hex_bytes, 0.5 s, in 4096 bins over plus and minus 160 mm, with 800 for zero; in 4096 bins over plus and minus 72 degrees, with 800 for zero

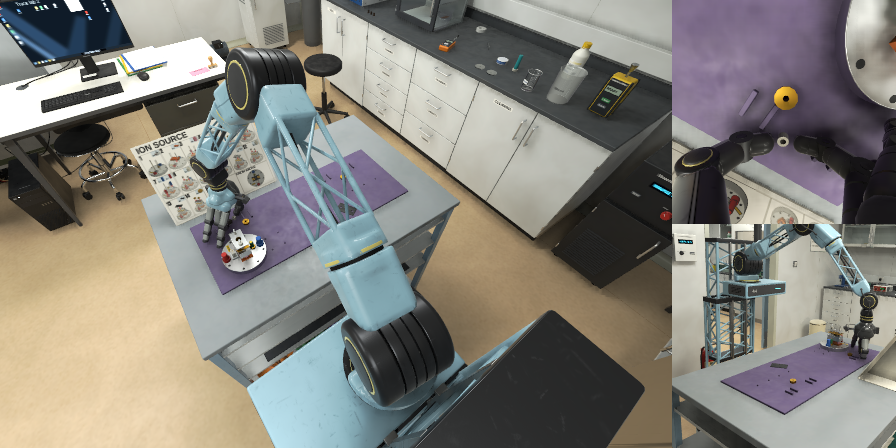R -387 902 713, 0 100 0, -38 0 -93, 23, tips 0 -24 158, 30 125 157, 0 22 160, -30 123 158. Base. Camera 913, 0 80 61, 100 0 0

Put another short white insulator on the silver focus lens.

7FB80980A800800800EE680084E7FF8008008008007A07FC800800800800800800
